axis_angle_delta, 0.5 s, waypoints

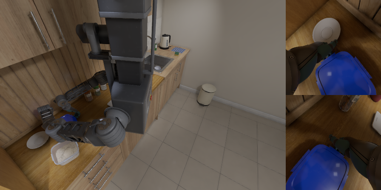R 601 -61 944, 16 46 -87, -30 -82 -49, 0, tips 65 95 80, 23 83 105, 5 85 111, -14 82 106. L 653 39 946, -19 -45 -87, -36 -79 49, 0, tips 65 -96 80, 23 -83 105, 5 -86 111, -13 -81 106. Base. Camera -154 534 1857, 14 -74 -66, -98 -18 0

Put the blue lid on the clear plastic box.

right position: -1.6 2.9 8.0; rotation: 0.69 -0.60 -0.41 0.7; thumb: 0.0 0.0 0.0; index: 0.1 -0.5 -0.1; middle: 0.0 -0.2 0.0; ring: 0.1 -0.7 0.0
left position: -2.1 1.9 7.7; rotation: -0.57 0.19 -0.80 0.7; thumb: 0.0 0.0 0.0; index: -0.1 0.7 0.0; middle: -0.1 0.2 -0.1; ring: 0.0 0.7 -0.1
base: 0.0 0.0 0.0
